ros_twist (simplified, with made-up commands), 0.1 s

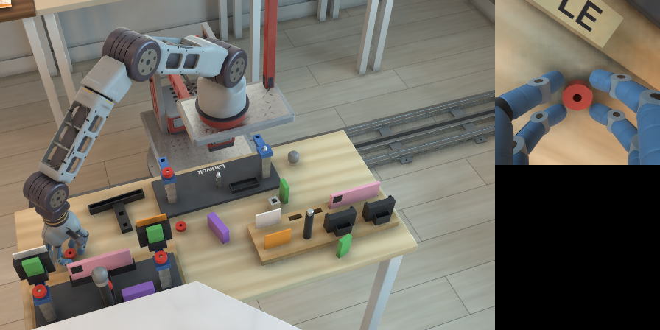R 709 -555 19, -1 -1 -100, 54 -84 0, 23, tips 19 -19 146, 18 19 147, -18 19 147, -18 -19 147. Base. Camera 1684 -419 1311, -63 23 -74, 35 94 0

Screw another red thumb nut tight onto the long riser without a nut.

twist: {linear: {x: 0.000, y: 0.000, z: 0.000}, angular: {x: 0.00, y: 0.00, z: 0.00}}
gripper: {position: 0.022}
thumb: {thumb_x: 0.005, thumb_y: 0.010, thumb_z: 0.000}
index: {index_x: 0.000, index_y: -0.010, index_z: 0.000}
middle: {middle_x: 0.000, middle_y: -0.017, middle_z: -0.001}
ring: {ring_x: 0.000, ring_y: 0.018, ring_z: -0.001}
cmd_vel: {linear: {x: 0.000, y: 0.000}, angular: {z: 0.00}}
